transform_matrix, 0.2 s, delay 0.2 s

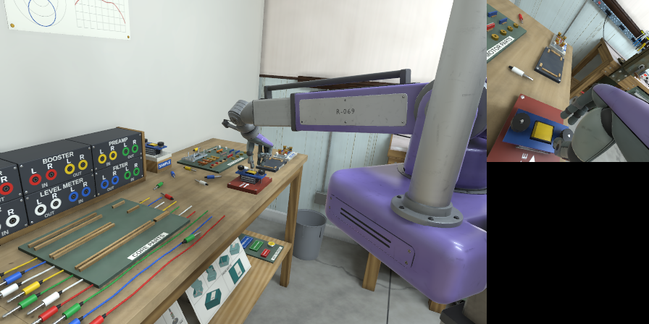R 685 87 89, -1 0 -100, 40 -92 0, 30, tips 15 25 122, 24 70 123, 6 70 123, -9 32 78, -18 32 70. Base. Camera -312 568 466, 87 -37 -32, -38 -92 5
matrix: 0.915 0.403 -0.010 0.685 0.403 -0.915 -0.002 0.087 -0.010 -0.002 -1.000 0.089; gripper: 0.030; thumb: 0.015 0.025 0.122; index: 0.024 0.070 0.123; middle: 0.006 0.070 0.123; ring: -0.009 0.032 0.078; little: -0.018 0.032 0.070
base: 0.000 0.000 0.000

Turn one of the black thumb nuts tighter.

matrix: 0.367 0.930 0.000 0.694 0.930 -0.367 0.003 0.096 0.003 -0.001 -1.000 0.089; little: -0.017 0.032 0.070
